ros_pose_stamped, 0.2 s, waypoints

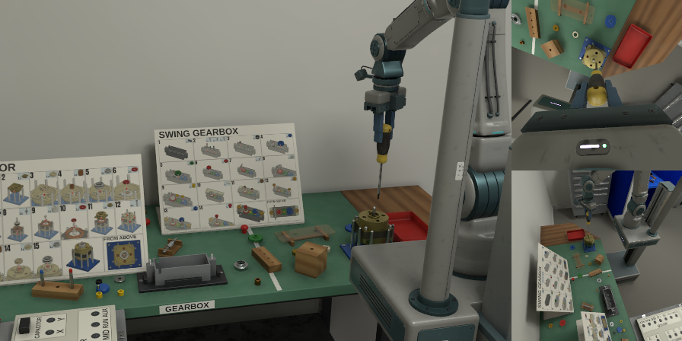R 453 37 333, -4 -2 -100, 49 -87 0, 31. Base. Camera -1018 715 846, 91 -21 -36, -22 -97 2
pose: {position: {x: 0.4533, y: 0.0367, z: 0.3328}, orientation: {x: 0.966, y: 0.256, z: -0.022, w: 0.006}}
gripper: {position: 0.0311}
base: {forward: 0.0000, left: 0.0000, turn_left: 0.000}

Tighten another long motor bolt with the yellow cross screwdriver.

pose: {position: {x: 0.4421, y: 0.0479, z: 0.3325}, orientation: {x: 0.886, y: 0.463, z: -0.017, w: 0.008}}
gripper: {position: 0.0219}
